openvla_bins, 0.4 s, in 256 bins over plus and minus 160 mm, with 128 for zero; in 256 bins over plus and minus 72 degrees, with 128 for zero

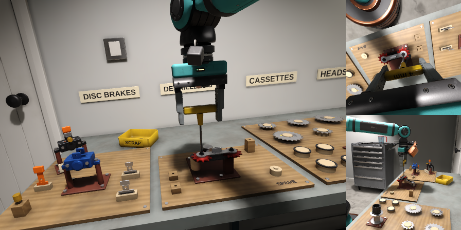R 62 5 421, 8 96 27, -100 9 -3, 75. Camera 1108, -8 -96 -26

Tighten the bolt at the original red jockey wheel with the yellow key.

128 128 129 135 208 150 151
